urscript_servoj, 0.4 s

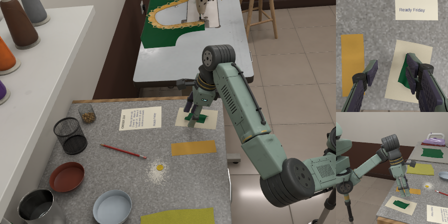R joints -45 119 59 98 -107 -102 114, 694 -107 930, 35 -4 -94, 5 -100 6, 51. Torso joints 394. Camera 642 622 1679, 12 -70 -70, -99 -6 -11
servoj([-0.7830, 2.0801, 1.0261, 1.7055, -1.8756, -1.7824, 1.9859])
rq_move(147)
set_torso([0.394])

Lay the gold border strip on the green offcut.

servoj([-0.9406, 2.0240, 0.9394, 1.9024, -1.6794, -1.6858, 1.8220])
rq_move(126)
set_torso([0.395])
